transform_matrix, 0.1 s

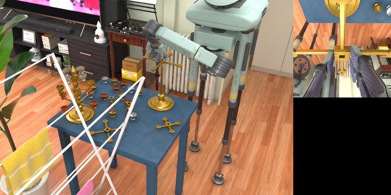R 426 -217 306, -53 -1 -85, 1 -100 0, 30. Base. Camera 1770 406 1044, -73 -39 -56, -47 88 0
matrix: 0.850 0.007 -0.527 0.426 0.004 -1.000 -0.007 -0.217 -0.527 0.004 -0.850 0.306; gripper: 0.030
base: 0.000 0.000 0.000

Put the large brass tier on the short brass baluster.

matrix: 0.844 0.016 -0.536 0.426 0.014 -1.000 -0.009 -0.218 -0.537 0.000 -0.844 0.302; gripper: 0.001
